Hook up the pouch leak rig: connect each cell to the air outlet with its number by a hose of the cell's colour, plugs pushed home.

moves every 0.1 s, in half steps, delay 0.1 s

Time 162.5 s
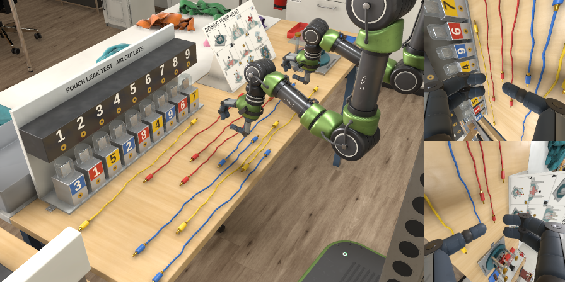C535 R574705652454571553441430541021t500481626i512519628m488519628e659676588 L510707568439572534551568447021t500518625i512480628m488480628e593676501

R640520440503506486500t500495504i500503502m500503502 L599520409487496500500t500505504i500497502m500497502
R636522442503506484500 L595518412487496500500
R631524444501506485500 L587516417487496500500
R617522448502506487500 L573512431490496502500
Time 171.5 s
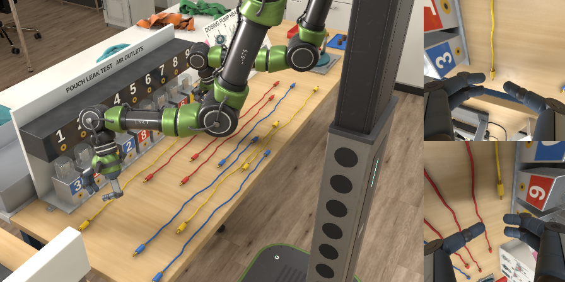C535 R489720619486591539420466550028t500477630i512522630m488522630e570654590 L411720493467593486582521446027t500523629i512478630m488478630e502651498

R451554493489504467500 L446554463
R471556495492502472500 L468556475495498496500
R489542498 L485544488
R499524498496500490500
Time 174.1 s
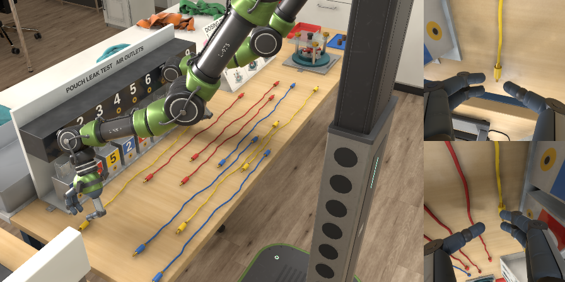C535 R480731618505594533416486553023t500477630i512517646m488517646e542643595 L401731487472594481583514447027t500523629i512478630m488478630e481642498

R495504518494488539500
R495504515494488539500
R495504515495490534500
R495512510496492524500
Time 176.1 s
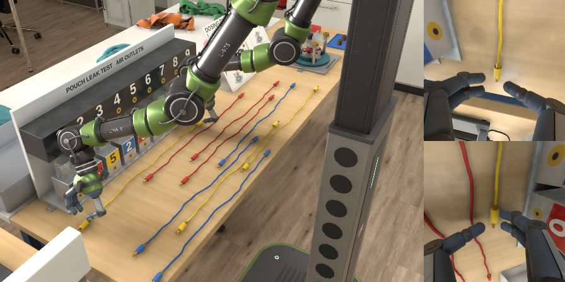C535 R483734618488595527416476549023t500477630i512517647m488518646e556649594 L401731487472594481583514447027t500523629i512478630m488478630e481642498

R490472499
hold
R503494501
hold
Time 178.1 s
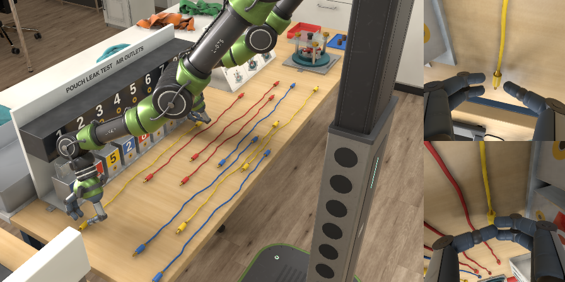C535 R482736618510594533424486563000t500496620i512507624m488507624e538640596 L400736487474594480586513451027t500523629i512478630m488478630e474638499

Rt500484507i500513505m500513505
hold
hold
R503498501500496500500
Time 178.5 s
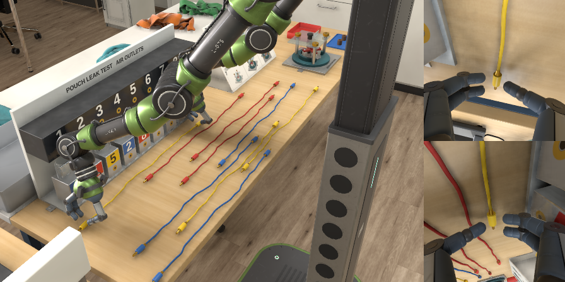C535 R482736618510594533424486563027t500478629i512521630m488521630e537640596 L400736487474594480586513451027t500523629i512478630m488478630e474638499

R504496500500494500500
R506494498499490503500
R510494496499488503500
R510494496499486503500
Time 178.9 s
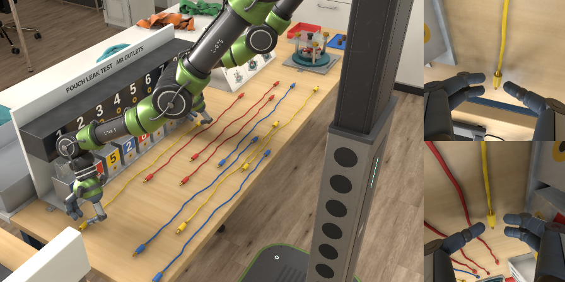C535 R481736618509594533422486561028t500477629i512522630m488522630e539641596 L400737487474594480586513451027t500523629i512478630m488478630e474638499

R508494497501486502500
R508496497501488502500
hold
R504496500500494500500
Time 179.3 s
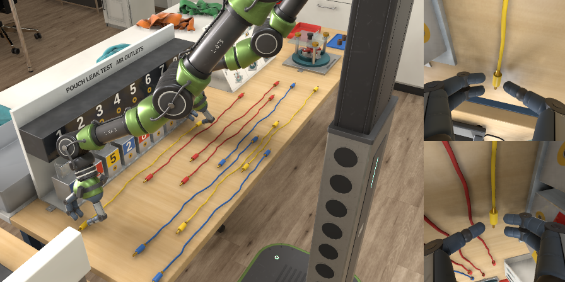C535 R482735618505594534418485555028t500477629i512522630m488522630e542643595 L400736487474594480586513451027t500523629i512478630m488478630e475638499

hold
R503498501
hold
hold
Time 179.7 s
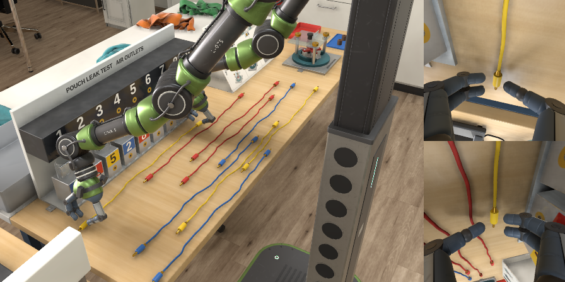C535 R483735617504594534417485553028t500477629i512522630m488522630e543644594 L400737487474594480586513451027t500523629i512478630m488478630e474638499

hold
R503500501 L504494500
R503504501499500498500
R503514501 L503502498
R504522500 L504514500
R503524501 L504522500
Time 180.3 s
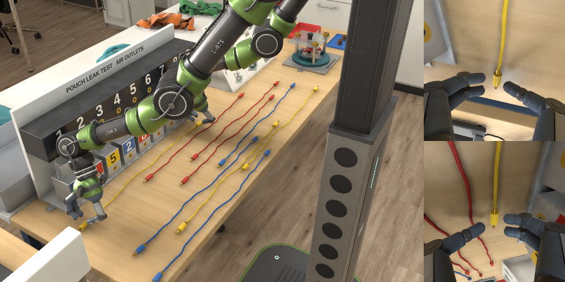C535 R482736617505594534416485553028t500477629i512522630m488522630e542643595 L400736487474594480586513451027t500523629i512478630m488478630e475638499

R503522501 L503520501501500502500
L504514500
hold
R504502500
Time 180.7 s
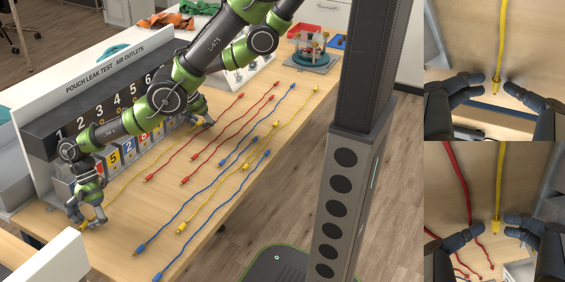C535 R483740617505594534416486553028t500477629i512522630m488522630e539641595 L400740487474594480586514451027t500522629i512478630m488478630e471635499

Lt500501501
hold
Lt500502501
Rt500503501i500496500m500496500 Lt500497501i500504501m500504501
R502502499t500504501i500495500m500495500 L504500502t500496501
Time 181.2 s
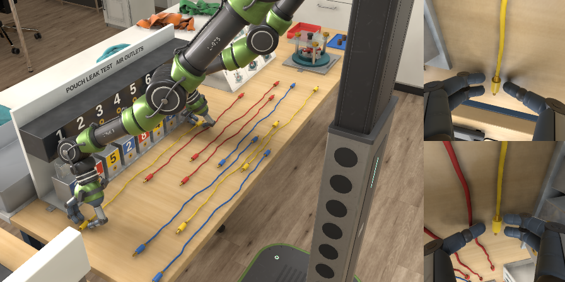C535 R483740617505594533416486553027t500478629i512522630m488522630e539641595 L400740487473594480586514451027t500522629i512478630m488478630e471635499

R500504500 L504502502i500505500m500505500
R500504500t500504500i500495500m500495500 L504502502t500495501i500505500m500505500
Rt500504500i500495500m500495500 L504504502t500495501i500505500m500505500
Rt500504501i500495500m500495500 Li500505500m500505500
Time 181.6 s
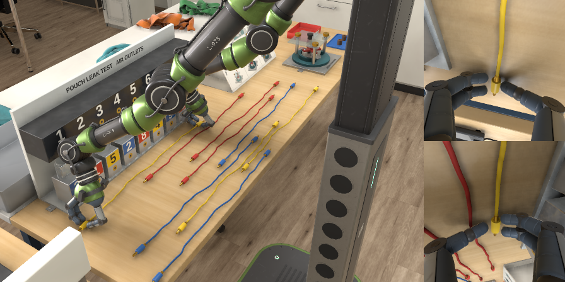C535 R483740617505594533416486553017t500483629i512517630m488517630e538640595 L400740487473594480586514451017t500517629i512483631m488483631e470635499

Rt500504501i500495500m500495500 Lt500496501i500505500m500505500
Rt500498501i500501500m500495500 Lt500501501i500501500m500505500
R503504501i500501500m500495500 Lt500496497i500504497m500504497
R503504501t500505498i500495498m500497498 Lt500485489i500512492m500512492
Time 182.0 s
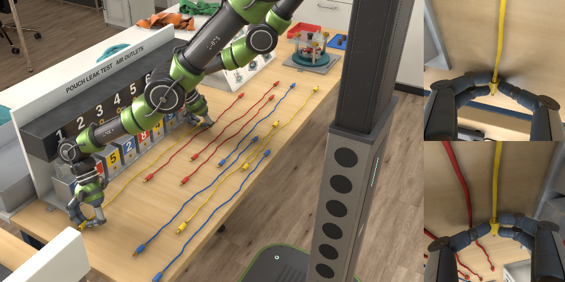C535 R482740617505594533416486553010t500486629i512514631m488512631e538640595 L400740487473594480586514451009t500513629i512487631m488487632e470634500

Rt500515490i500487493m500490493 Lt500477481i500519488m500518487
Rt500523482i500480488m500483488 Lt500477481i500519488m500520486
Rt500523480i500480487m500480485 Lt500479483i500520488
Rt500521483
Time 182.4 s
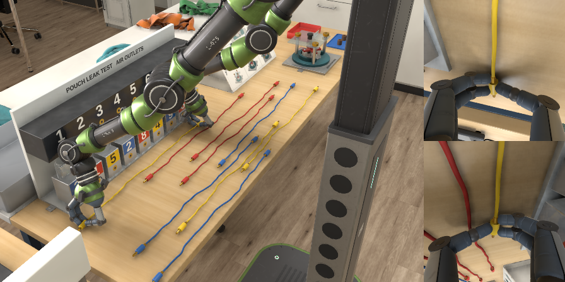C535 R482741617505594533416486553006t500489626i512513630m488511631e537640595 L400741487473594480586514451005t500510625i512488630m488487631e470634500

hold
Li500520487
hold
R506496498 L504496500
R511480495500498500500 L510478496
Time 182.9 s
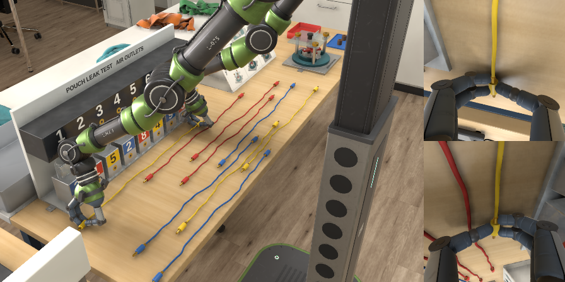C535 R482741617505594533417485553005t500490625i512512629m488512631e538640595 L400741487473594480586514451005t500510625i512488630m488487631e470634500

R518460491t500520485i500481488m500480486 L516458492
R525436487500496507500t500517489i500483491m500483489 L524434489498502501500t500481486i500519488m500520487
R533418484501492516500t500515491i500486492m500485490 L530416488498506501500t500484489i500516490m500517489
R534410486503486527500t500517489i500484491m500483489 L531408492501512502500t500482487i500517489m500518488
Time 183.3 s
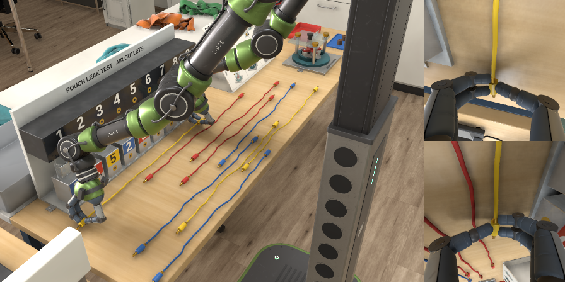C535 R483736616504594533416485552005t500490625i512512630m488512631e544644594 L401736486473594480586514451005t500510625i512488630m488487631e478640498

R533410489506482536500t500519486i500481489m500481487 L529408498501516502500t500480485i500519488m500520486
R526410493509476540500t500521483i500479487m500479485 L529408508503522501500t500480484i500520487m500521486
R524408497510470539500 L529406515503526501500
R522408500511464533500 L532406525503530501500
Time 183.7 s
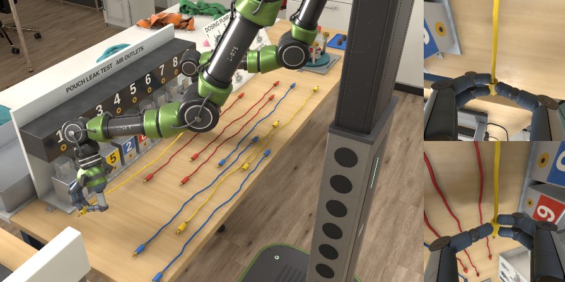C535 R487724614489593535416473546005t500490626i512512630m488512631e565652590 L405724485472594482583515446005t500510625i512488630m488487631e491647497

R521410503513458527500 L538410537503532501500
R519416507516456521500 L544416550504536502500
R516422511517452513500 L549422562503540505500
R514428515519452507500 L551426569504542507500
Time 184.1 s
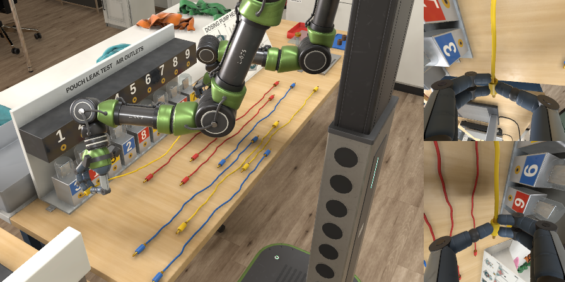C535 R490709614464586535414454525005t500490626i512512630m488512631e581655588 L410708491469594490571516432005t500510625i512488630m488487631e501651497

R513430517519452504500 L552428574503544508500
R513430517520452502500 L553430576504546510500
R513430517521452499500 L555428576504548510500
R513430517520452494500 L558430580504550510500
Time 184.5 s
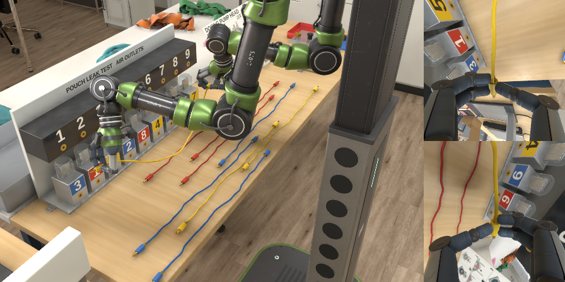C535 R491699616453582533413450501005t500490626i512512630m488512631e588655587 L417699500464593498556520419005t500510625i512488630m488487631e512654497

R515432519519452493500 L561432585505550508500
R516442521517454489500 L567444595504550507500
R515458524514456484500 L576458605505550504500
R516474525509460480500 L583472613504548502500
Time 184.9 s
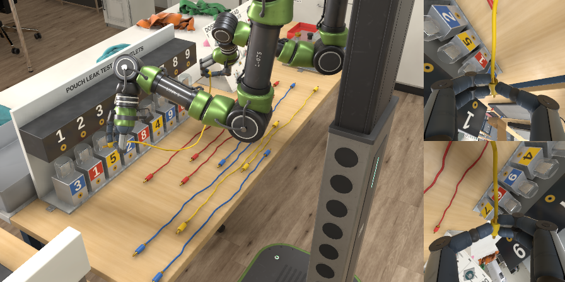C535 R493687619447580527416455470005t500490626i512512630m488512631e591655586 L427687515460591511528524407005t500510625i512488630m488487631e522655496

R515482528505462478500 L587482618504548500500
R517486527500464478500 L588486620504548500500
R517488527498464478500 L588488620506548498500
R517488527496466479500 L588488620506548498500
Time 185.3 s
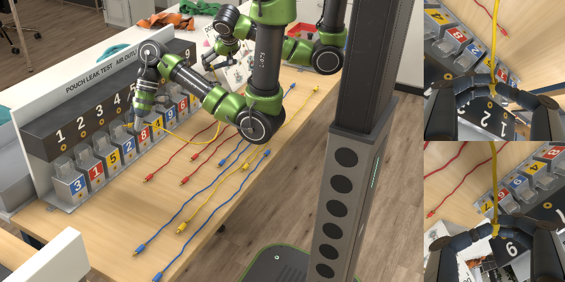C535 R495684623451585519420465451005t500490626i512512630m488512631e589655586 L439683533464591522503525403005t500510625i512488630m488487631e528655494

R517488527493466481500 L588488620506548498500
R517488527492466484500 L588486620506548498500
R515488528491464486500 L589488621504546500500
R517488530493460493500 L589486621503546498500
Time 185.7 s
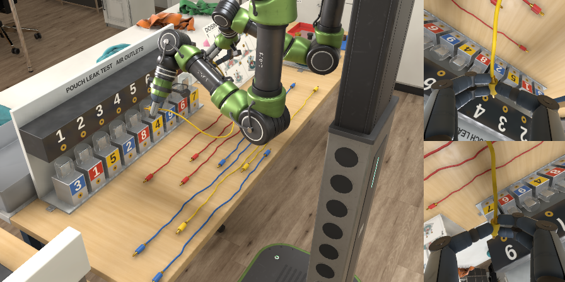C535 R498682627458590508427471438005t500490626i512512630m488512631e586655587 L453681552471590533479528406005t500510625i512488630m488487631e530655493

R517488527496456498500 L589488621503546498500
R520490528498454501500 L587488622502546496500
R519490526498452504500 L586488621502546496500
R513512527498456504500 L571492619502542496500
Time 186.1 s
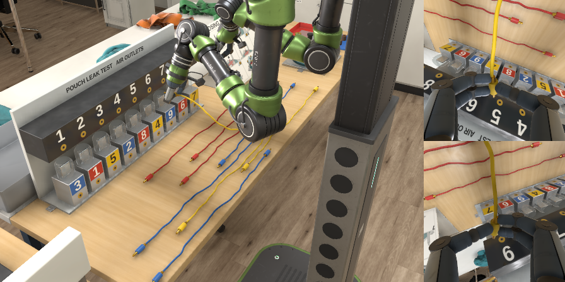C535 R500680632460592495442471424005t500490626i512512630m488512631e586655588 L467680572481590540457529414005t500510625i512488630m488487631e527655496

R503546527499464506500 L549500614501534494500
R493586523499476503500 L517510601500522496500
R484616520501486502500 L487520584
R478634514 L467526568
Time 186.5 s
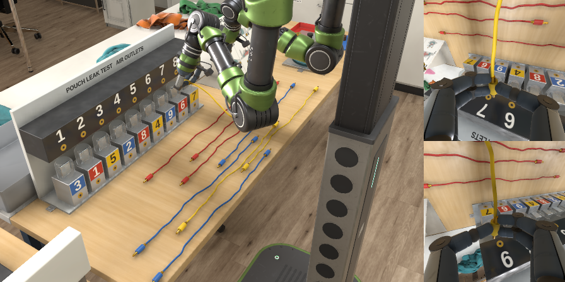C535 R501686636461591486460469414005t500490626i512512630m488512631e587655587 L476679590491590543442530424005t500510625i512488630m488487631e523654506

R474642507 L459530555
R468644499 L461532544
R466644491 L467534533
R464636485 L471534525
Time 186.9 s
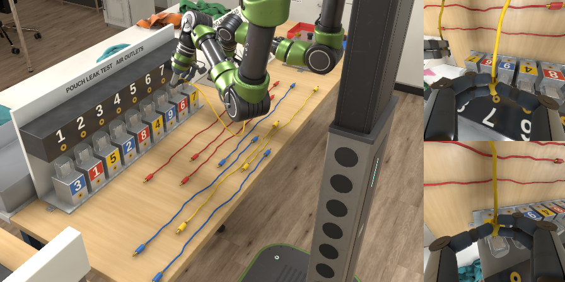C535 R497707638461591485463469412005t500490626i512512630m488512631e587655587 L470684600493590542441530425005t500510625i512488630m488487631e519653514

R466624484 L475530521
R469604484 L479522516
R476580489 L483514513
R485554491 L488508508
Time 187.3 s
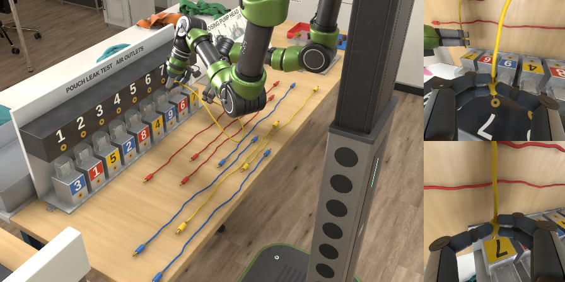C535 R491727636461591485463470412005t500490626i512512630m488512631e582655590 L466689604493590543441530426005t500510625i512488630m488487631e517651517

hold
hold
hold
hold
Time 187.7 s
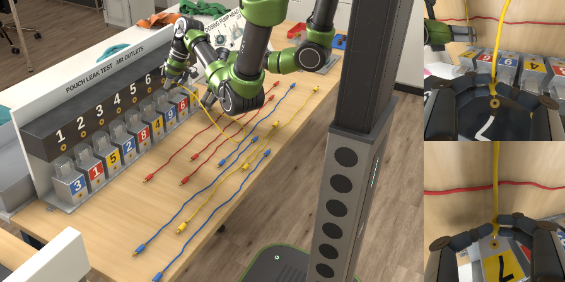C535 R489734635461591485463470412005t500490626i512512630m488512631e579655591 L464690605493590543441530426005t500510625i512488630m488487631e516651519

hold
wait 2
R501500497 L501500497
R500500496
hold
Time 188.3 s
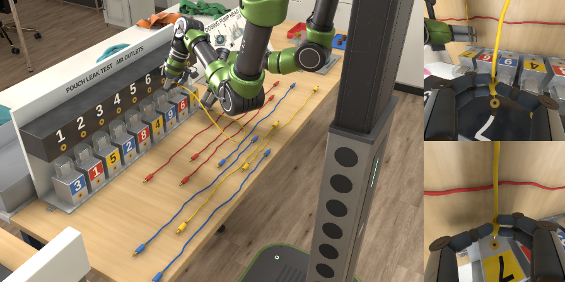C535 R489734635461591485463470412005t500490626i512512630m488512631e579655591 L464690605493590543441530426005t500510625i512488630m488487631e516651519

hold
hold
L501498497
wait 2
R502498499
hold
R497496502501500502500 L497498499500502500500
R492496505500502504500 L491498501499502498500
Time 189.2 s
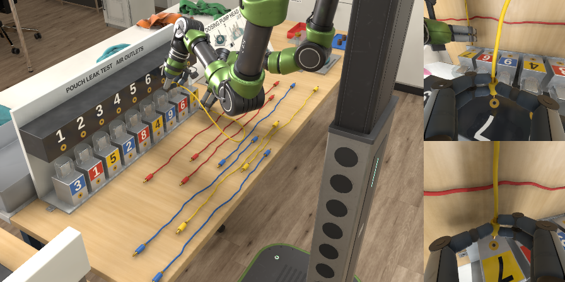C535 R489735635461591485463470412005t500490626i512512630m488512631e579655591 L464690605493590543441530426005t500510625i512488630m488487631e516651518

R484494508502502506500 L483498506
R479494511503504508500 L476496511498502497500
R477496512 L475498513
R478496514 L477498512
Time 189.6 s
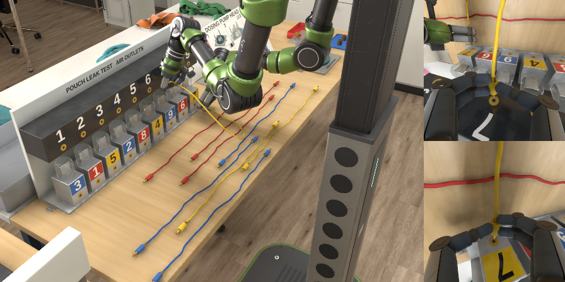C535 R487734636458590486463469413005t500490626i512512630m488512631e578655592 L462690606494590542440531426005t500510625i512488630m488487631e515650520

R480498513 L480498510
R483498511 L482498509
R487498506 L487498506
R492496505
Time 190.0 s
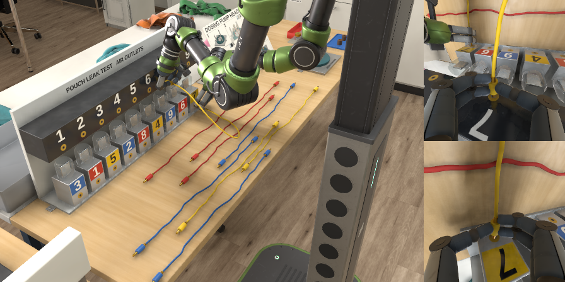C535 R484734638457589487462469413005t500490626i512512630m488512631e575654593 L458690608495591542440531426005t500509625i512488630m488487631e513649523

R495496503 L494498502
hold
hold
hold
hold
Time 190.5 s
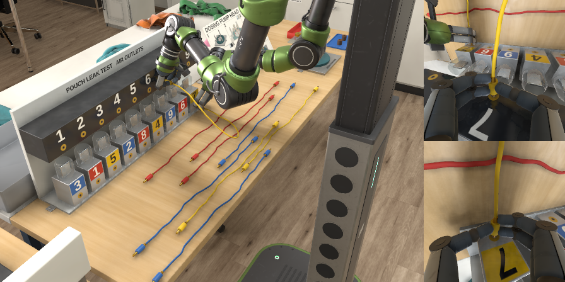C535 R483734639457589487462469413005t500490626i512512630m488512631e574654594 L458690609495591542440530426005t500509625i512488630m488487631e512649524

R488496508 L487498506
R478496514 L480498510
R470496519 L474498514
R465496523 L472498515
R465494523 L471498518
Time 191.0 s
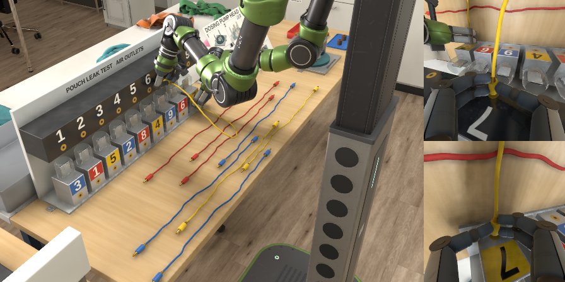C535 R482734639458590487462469413005t500490625i512512630m488512631e572654595 L456690609495591541440530426005t500509625i512488630m488487631e511648525

R459494526 L468498520
L471500518502498499500
hold
R476496515 L480498513
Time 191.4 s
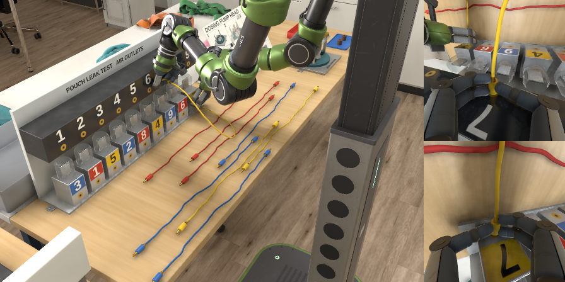C535 R480734640458590487462469413005t500490625i512513630m488512631e569653596 L455690610495591541440531426005t500509625i512488630m488487631e510647527

R483496511 L486498509
R490496506 L492498505
R496496500 L496498500
L496498500
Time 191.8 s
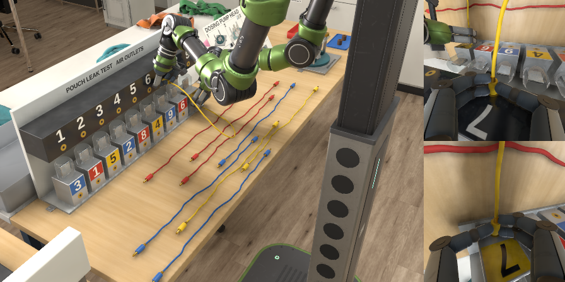C535 R480734640457590487462469413005t500490625i512513630m488512631e570653596 L455690610495591542440531426005t500509625i512488630m488487631e510647527

hold
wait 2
R495498503t500520484 L496500500m500521485
R497498502t500514490i500486491m500485489 Lt500487491i500514491m500515490
R498498501t500499499i500499497m500499496 L497500499t500501500i500501497m500502496
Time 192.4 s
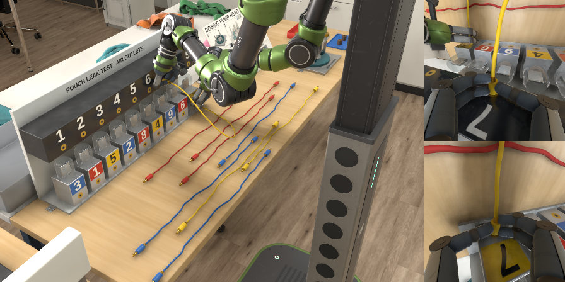C535 R480734640457589487462469413005t500490625i512513630m488512631e571653595 L456690610495591542440531426005t500509625i512488630m488487631e510648526

Rt500488504i500508500m500509499 L499500498t500512504i500491500m500492499
Rt500486505i500510501m500510500 Lt500515505i500490501m500490500
Rt500486505i500510502m500510501 Lt500515504i500490501m500490500
R502498496t500494501i500506501m500505500 L503498498t500506502i500495501m500496501
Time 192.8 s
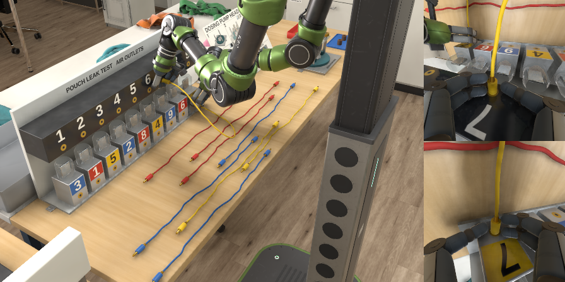C535 R480734641457589487462469413023t500479629i512520630m488519630e571653595 L455690610495591542440531426023t500521629i512480630m488480630e511648526

Rt500499500i500501500m500502500 Lt500501500i500499500m500499500
hold
Lt500499500
Rt500501500i500499500 Lt500499500i500501500
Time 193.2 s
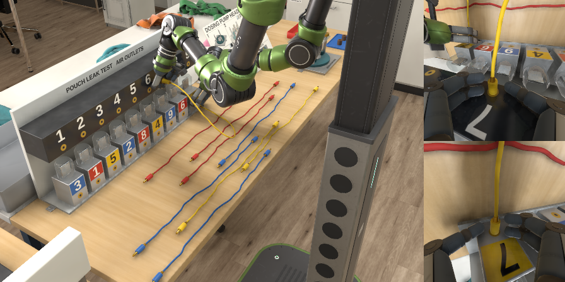C535 R480734640457589487462469413029t500476630i512523631m488522630e572654595 L455690610495591542440531426029t500524630i512477631m488477631e511648525

hold
R509488499 L504486491
R525466498 L512466478
R551450494500504500500 L526450460500496500500
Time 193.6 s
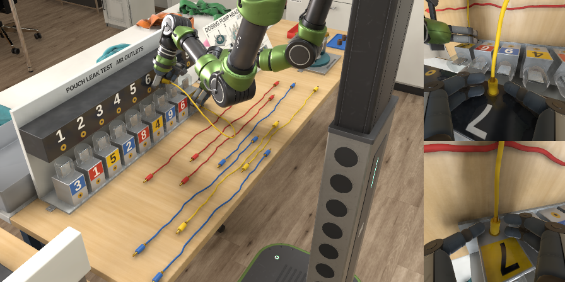C535 R481733640457589487462469413028t500477630i512522631m488522630e572654595 L455689610495591542441531426028t500523630i512478630m488477630e511648525

R576442489502512499500 L549446443498488501500
R593452493501524497500 L559458436498478501500
R592468508500536496500 L558478442499468503500
R586484524501544494500 L549496450503464505500
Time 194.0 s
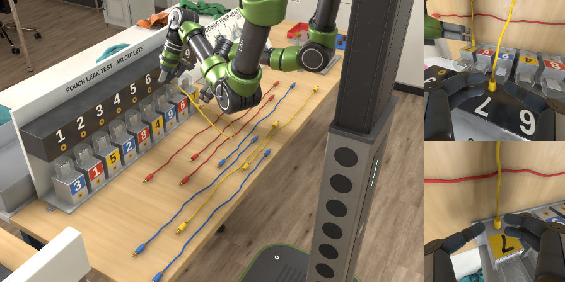C535 R492725640457590491456470416028t500477630i512522631m488522630e582655590 L462682602492591541446531422028t500523630i512478630m488477630e515650520

R578494533501548494500 L541508457509462506500
R574500538500550493500 L538514459513462509500
R575498540500552493500 L538516459517462508500
R577500539500552493500 L539518456519462507500
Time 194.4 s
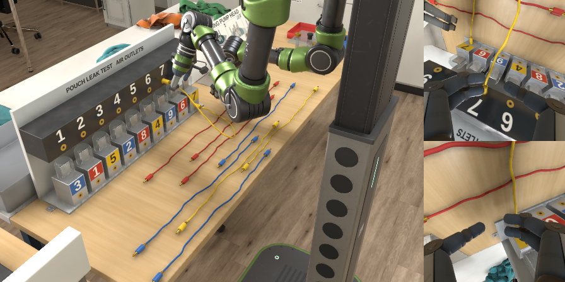C535 R503724644458591500438471427028t500477630i512522631m488522630e588655587 L468683596482589542459532414028t500523630i512478630m488477630e520653513

R581498541501552494500 L540522455519460504500
R586498545501552494500 L539530454517460501500
R590500549501552494500 L541538453517456496500
R592500551500552493500 L542544454517456494500
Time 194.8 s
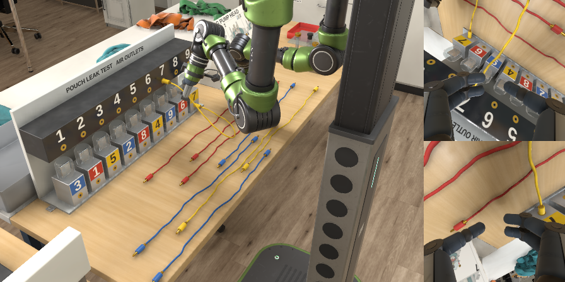C535 R515724651462592511419473448028t500477630i512522631m488522630e590655585 L473686590469584545477540411028t500523630i512478630m488477630e525655503

R593500553502550492500 L542546454515454490500
R593498553502550492500 L542546454514452489500
R592498551502548492500 L539546454512452485500
R590498549501546494500 L539548454511452484500
